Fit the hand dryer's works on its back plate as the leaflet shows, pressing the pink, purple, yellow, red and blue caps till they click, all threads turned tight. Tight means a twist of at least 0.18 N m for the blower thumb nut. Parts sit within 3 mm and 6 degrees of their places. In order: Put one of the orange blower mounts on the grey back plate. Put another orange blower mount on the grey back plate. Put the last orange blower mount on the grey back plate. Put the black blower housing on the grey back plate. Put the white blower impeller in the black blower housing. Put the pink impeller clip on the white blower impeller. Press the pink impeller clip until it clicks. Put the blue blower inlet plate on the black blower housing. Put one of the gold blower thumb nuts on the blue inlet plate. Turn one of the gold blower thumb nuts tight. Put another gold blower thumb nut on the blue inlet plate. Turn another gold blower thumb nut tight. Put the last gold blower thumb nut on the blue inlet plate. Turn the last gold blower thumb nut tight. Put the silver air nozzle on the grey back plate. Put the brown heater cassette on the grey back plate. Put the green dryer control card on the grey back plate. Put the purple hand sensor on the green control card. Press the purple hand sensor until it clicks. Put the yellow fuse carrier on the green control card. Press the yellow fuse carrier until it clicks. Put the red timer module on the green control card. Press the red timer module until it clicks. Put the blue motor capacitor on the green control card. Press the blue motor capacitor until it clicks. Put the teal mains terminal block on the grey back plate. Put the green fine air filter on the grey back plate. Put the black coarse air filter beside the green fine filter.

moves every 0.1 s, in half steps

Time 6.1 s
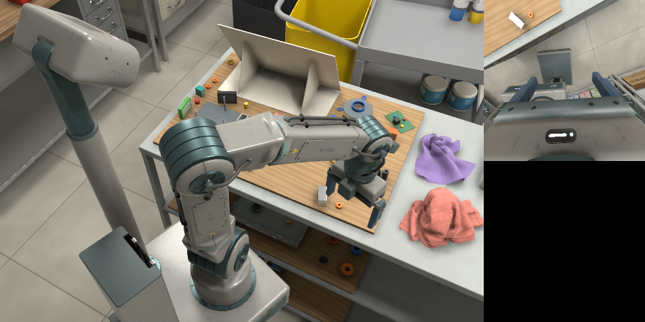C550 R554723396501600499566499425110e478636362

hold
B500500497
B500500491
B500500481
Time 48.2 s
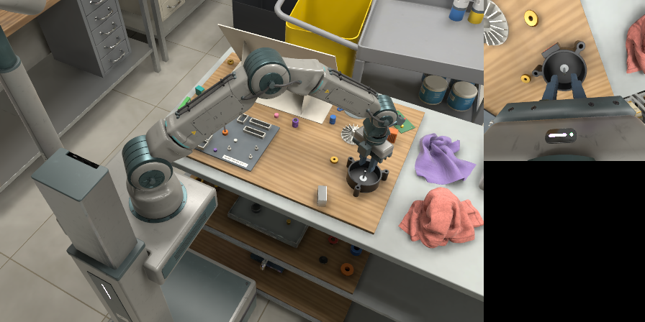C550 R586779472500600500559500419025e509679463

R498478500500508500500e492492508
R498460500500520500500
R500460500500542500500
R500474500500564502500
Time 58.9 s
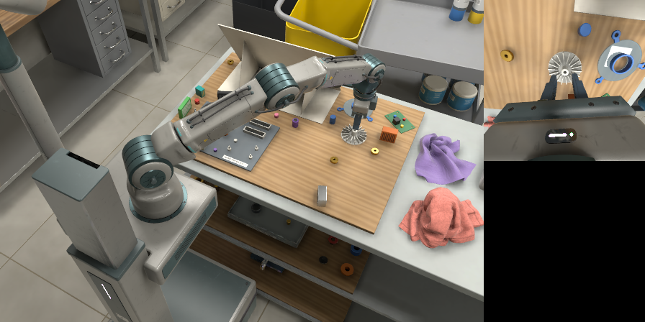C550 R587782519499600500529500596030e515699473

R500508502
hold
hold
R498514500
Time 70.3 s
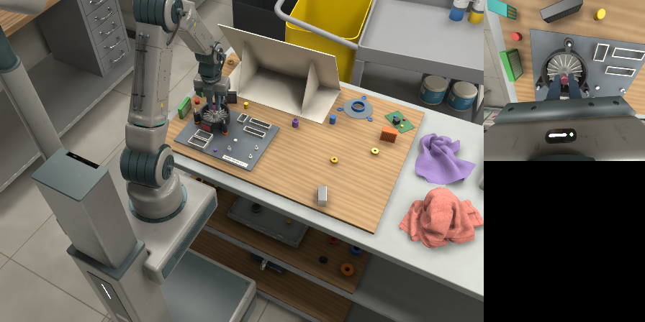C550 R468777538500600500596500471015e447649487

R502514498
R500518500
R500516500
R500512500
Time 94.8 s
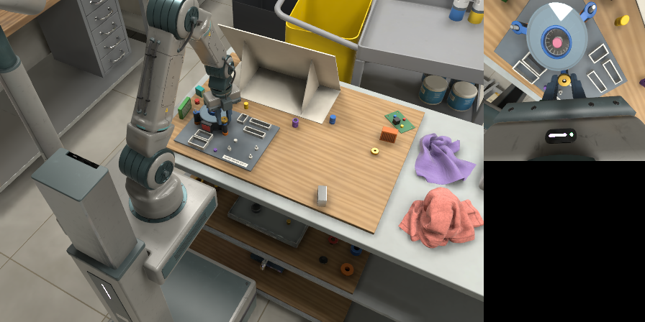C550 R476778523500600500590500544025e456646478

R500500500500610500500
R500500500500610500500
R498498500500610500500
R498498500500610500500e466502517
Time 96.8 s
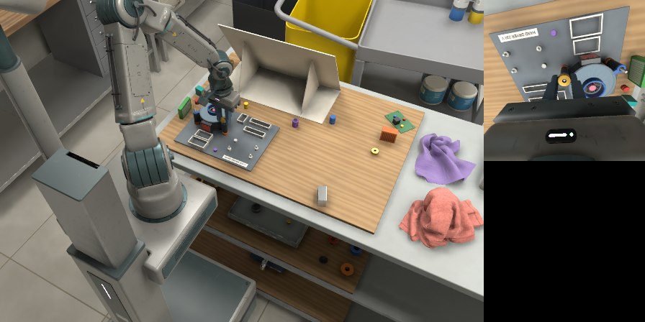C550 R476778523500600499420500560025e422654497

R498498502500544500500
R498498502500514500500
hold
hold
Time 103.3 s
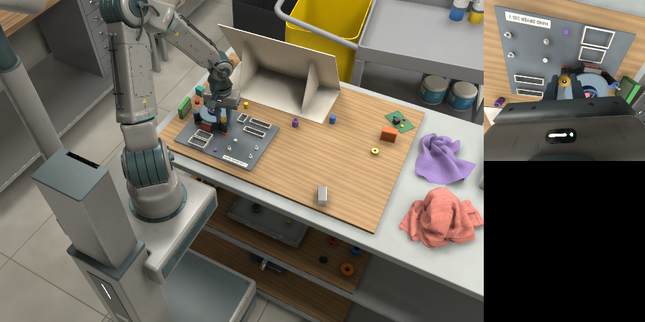C550 R476778523500600500406500535024e425653495

R498500504500594500500
R498500504500566500500
R498500502500530500500
hold
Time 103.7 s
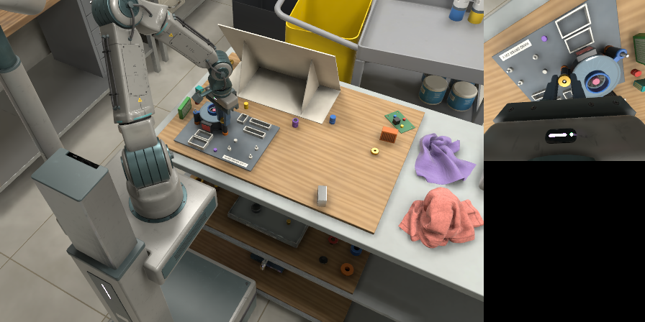C550 R476778523500600499434500575024e420656499

hold
R500500502500498500512
hold
hold
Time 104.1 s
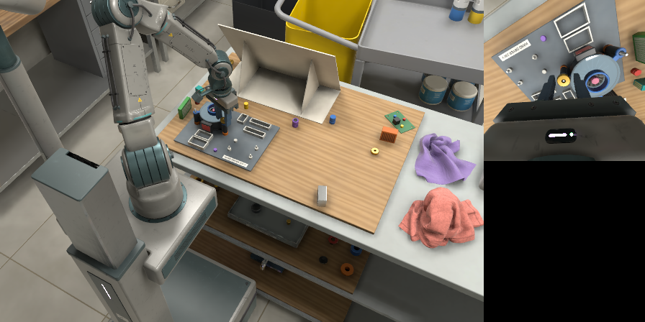C550 R476778523500600499434500575036e420656499

hold
R500500500500494500500
R500500500500466500500
R500500500500434500500
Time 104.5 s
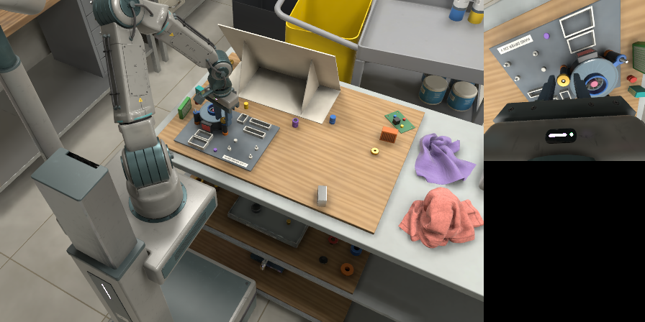C550 R475778523500600499422500562036e421655498

R500500498500408500500
R500500500500392500500
R500500500500386500500
R500500500500386500500
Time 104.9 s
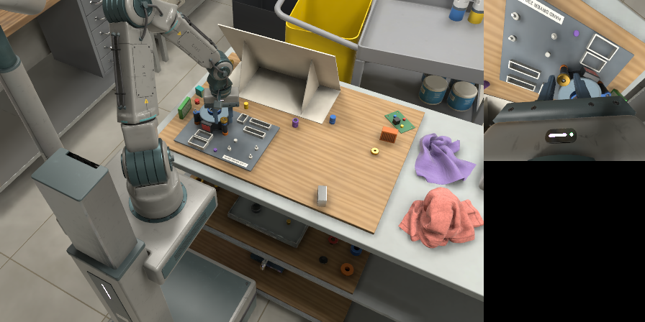C550 R476778523500600500400500497036e429651493

R500500500500386500500
R500500500500386502500
R500498500500384502500
R500498500500384500500
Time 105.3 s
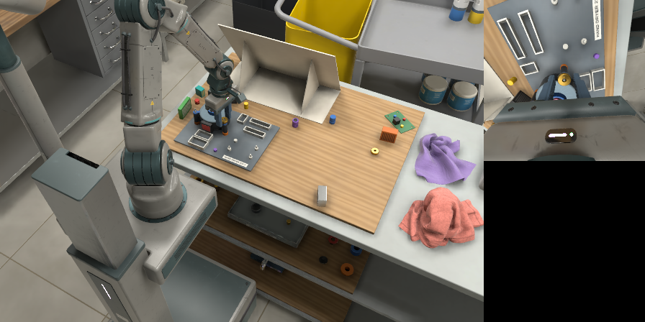C550 R476778523500600500447500415036e437648489

R500500498500386500500
R500500500500386500500
R502500500500386500500
R500500500500386500500
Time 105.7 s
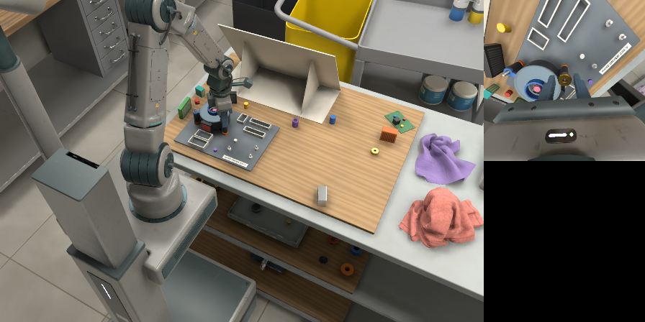C550 R476778523500600500521500402036e444647485

R500500500500386500500
R500500500500386500500
R500500500500386500500
R500500500500384500500
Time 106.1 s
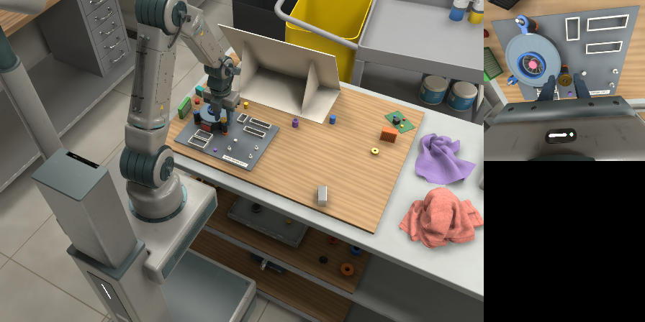C550 R476778524500600500593500463036e450646481

R500500498500384500500
R500500498498386500500
R500500500498386500500
R500500502500386500500
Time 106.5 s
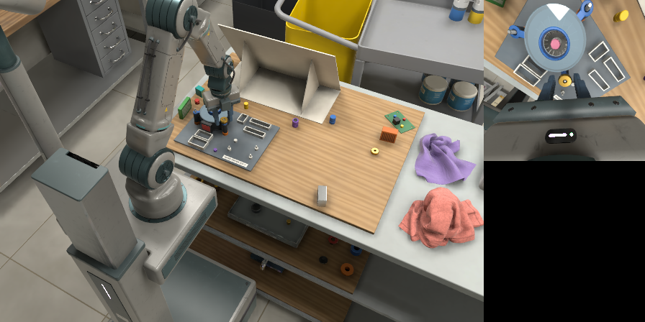C550 R476778524500600500588500548036e456646478

R500500500500386500500
R500500498500388500500
R500500500500400500500
R500500500500418502500e516502492
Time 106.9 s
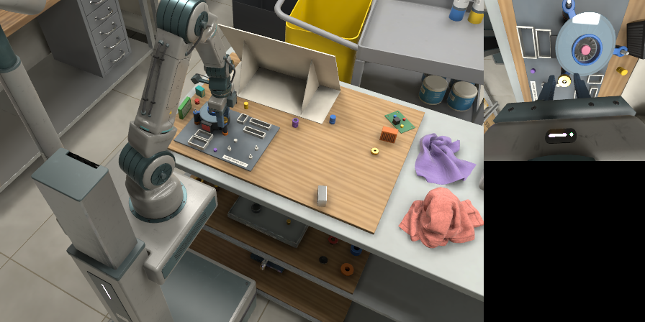C550 R476778524500600500528500596036e462647475

R500500500500452502500
R500500500500484500474
hold
hold
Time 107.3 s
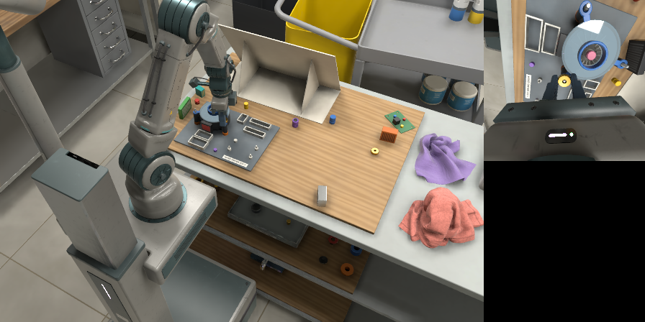C550 R476778523500600500514500599025e463647475

hold
R500500500500506500500
R500500500500536500500
R500500500500570500500
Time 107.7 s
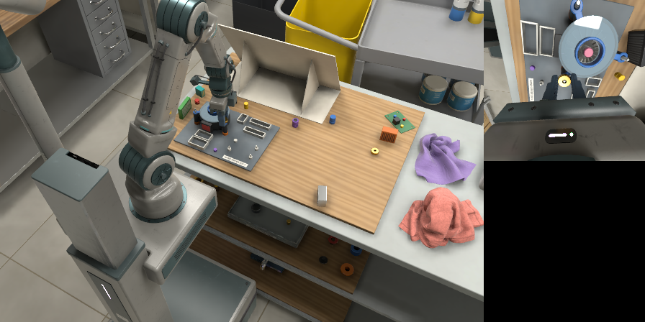C550 R476778523500600500533500595025e462647475

R500500500500594500500
R500500500500608500500
R500500500500614500500
R500500500500614500500
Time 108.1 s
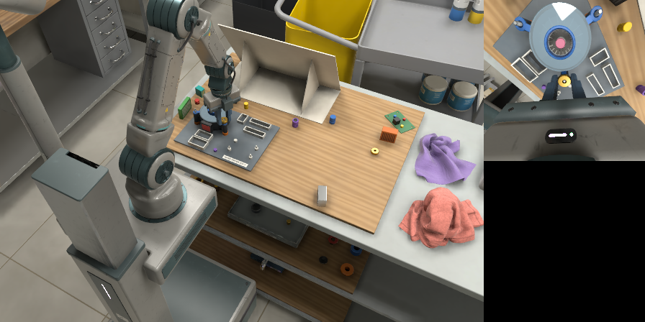C550 R476778524500600500591500541025e457646478

R498500498500614500500
R498500498500614500500
R498500498500614500500
R498500498498614500500
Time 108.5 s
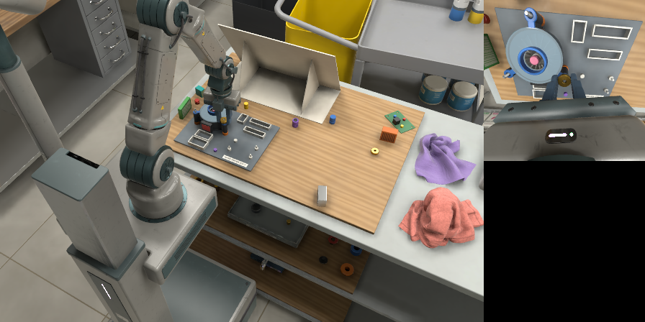C550 R476778524500600501590500457025e451646481

R498500498498614500500
R496500498500614500500
R496500498500616500500
R496500500500616500500
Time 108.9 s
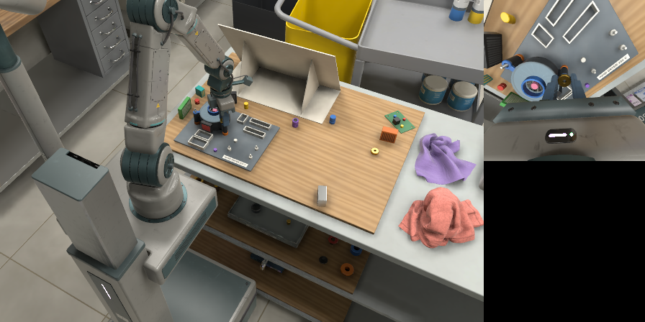C550 R476778523500600500525500403025e445647484

R496500500500614502500
R496500500500614502500
R496500500500614500500
R496500500500614500500
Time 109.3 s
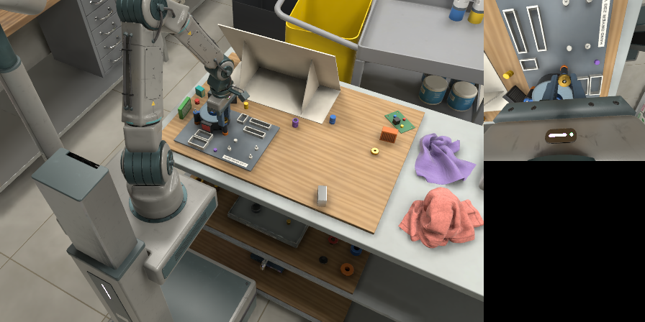C550 R476778523500600500442500419025e438648488

R496500502500614500500
R496500502500614500500
R496500502500614500500
R496500502500614500500
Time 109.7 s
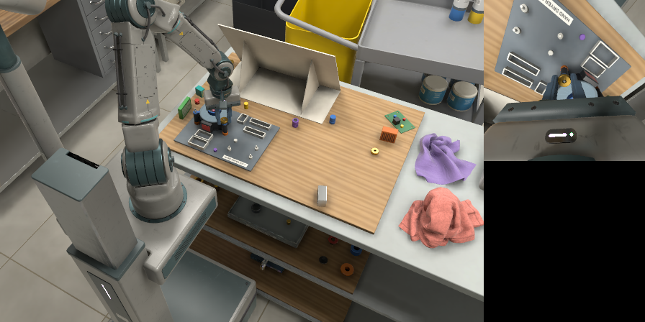C550 R476778523500600499400500492025e430650492

R498500502500614500500
R498500502500612500500
R498500502502600500500
R498500502500582500500
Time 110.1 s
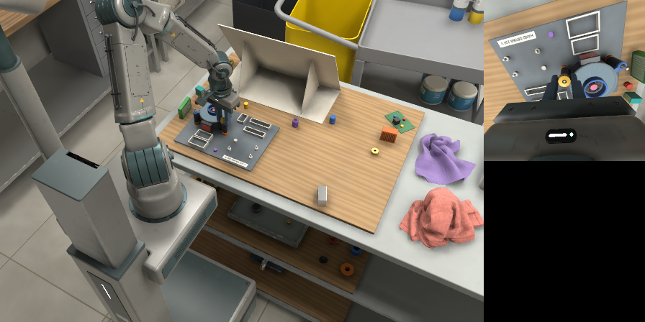C550 R476779523500600500424500565025e422654497

R498500502500548500500
hold
hold
R498500502500498500511
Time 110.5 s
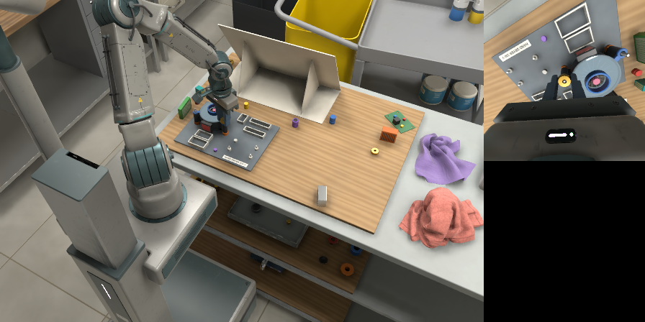C550 R476779523500600500434500575025e420656499

hold
hold
R500500500
R500500500500494500500
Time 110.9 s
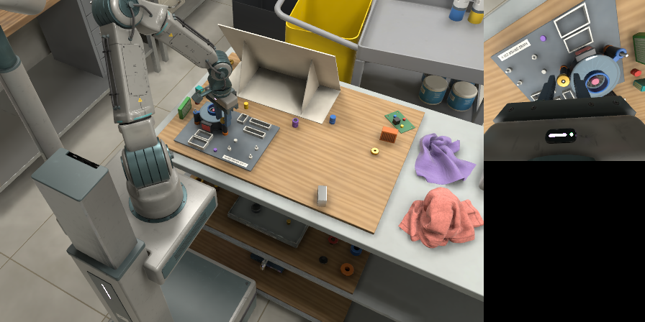C550 R475779523500600500434500575036e420656499

R500500500500466500500
R500500498500434500500
R502500498500410500500
R502500500500394500500
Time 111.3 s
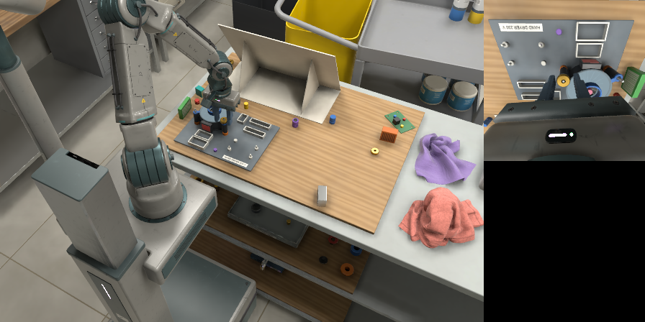C550 R476779523500600500404500530036e425653496

R500500500500386500500
R500500500500384500500
R500500500500384500500
R500500500500386500500
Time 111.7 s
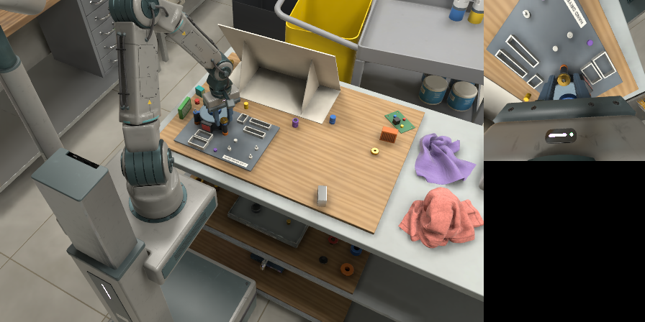C550 R476779523500600500416500445036e433650491

R500498500500386500500
R500498500500386500500
R500500500500386502500
R500500500500384502500
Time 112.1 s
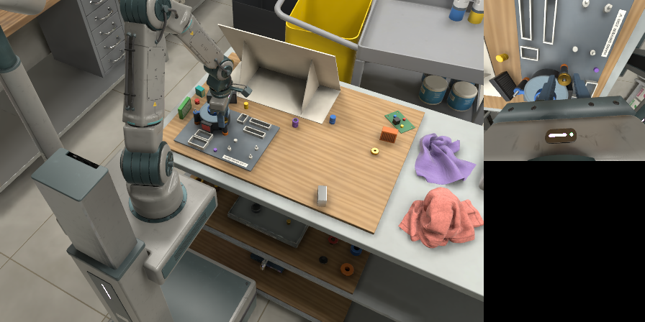C550 R476779523500600500488500401036e441647487

R502500500500384500500
R500500498500386500500
R500500500500386500500
R500500500500386500500
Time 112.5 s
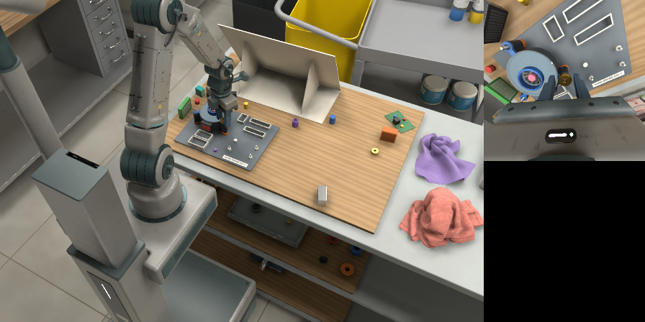C550 R476778523500600500569500427036e448646483

R500500500500386500500
R500500500500386500500
R500500500500386500500
R500500500500384500500
